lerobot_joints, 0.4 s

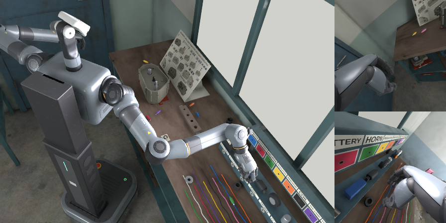R joints -46 61 42 87 37 -85 90, 129 -827 165, 0 0 -100, -52 -86 1, 42, tips 17 17 123, 26 76 124, 6 76 124, -13 40 67. L joints -32 103 10 123 70 -31 32, 499 400 174, 1 -1 -100, -98 17 -1, 22, tips 17 -27 124, 25 -66 124, 6 -66 125, -13 -40 66. Torso joints 687. Base. Camera -636 -746 1303, 61 26 -75, 45 -89 5
{"right_j1.pos": -46.3, "right_j2.pos": 61.2, "right_j3.pos": 41.9, "right_j4.pos": 87.4, "right_j5.pos": 37.0, "right_j6.pos": -84.7, "right_j7.pos": 90.3, "right_grip.pos": 44, "right_thumb_x.pos": 16.6, "right_thumb_y.pos": 17.4, "right_thumb_z.pos": 123.4, "right_index_x.pos": 26.2, "right_index_y.pos": 75.8, "right_index_z.pos": 124.3, "right_middle_x.pos": 5.6, "right_middle_y.pos": 76.4, "right_middle_z.pos": 124.2, "right_ring_x.pos": -13.1, "right_ring_y.pos": 40.0, "right_ring_z.pos": 66.9, "left_j1.pos": -31.7, "left_j2.pos": 103.0, "left_j3.pos": 10.0, "left_j4.pos": 122.6, "left_j5.pos": 70.0, "left_j6.pos": -30.6, "left_j7.pos": 32.4, "left_grip.pos": 23, "left_thumb_x.pos": 16.6, "left_thumb_y.pos": -27.3, "left_thumb_z.pos": 124.0, "left_index_x.pos": 25.3, "left_index_y.pos": -66.4, "left_index_z.pos": 124.2, "left_middle_x.pos": 5.6, "left_middle_y.pos": -65.9, "left_middle_z.pos": 124.8, "left_ring_x.pos": -13.1, "left_ring_y.pos": -40.5, "left_ring_z.pos": 66.4, "t1.pos": 686.7, "forward.pos": 0.0, "left.pos": 0.0, "turn_left.pos": 0.0}

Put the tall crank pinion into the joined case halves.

{"right_j1.pos": -45.1, "right_j2.pos": 61.9, "right_j3.pos": 41.0, "right_j4.pos": 87.7, "right_j5.pos": 36.9, "right_j6.pos": -85.8, "right_j7.pos": 91.2, "right_grip.pos": 44, "right_thumb_x.pos": 16.7, "right_thumb_y.pos": 17.3, "right_thumb_z.pos": 123.5, "right_index_x.pos": 26.2, "right_index_y.pos": 75.9, "right_index_z.pos": 124.3, "right_middle_x.pos": 5.6, "right_middle_y.pos": 76.4, "right_middle_z.pos": 124.1, "right_ring_x.pos": -13.2, "right_ring_y.pos": 39.9, "right_ring_z.pos": 67.0, "left_j1.pos": -31.7, "left_j2.pos": 102.8, "left_j3.pos": 10.1, "left_j4.pos": 122.7, "left_j5.pos": 69.9, "left_j6.pos": -30.7, "left_j7.pos": 32.3, "left_grip.pos": 24, "left_thumb_x.pos": 17.2, "left_thumb_y.pos": -26.7, "left_thumb_z.pos": 123.4, "left_index_x.pos": 25.6, "left_index_y.pos": -66.7, "left_index_z.pos": 123.9, "left_middle_x.pos": 5.6, "left_middle_y.pos": -65.8, "left_middle_z.pos": 124.4, "left_ring_x.pos": -13.3, "left_ring_y.pos": -40.4, "left_ring_z.pos": 65.8, "t1.pos": 686.7, "forward.pos": -0.1, "left.pos": 0.0, "turn_left.pos": 0.0}
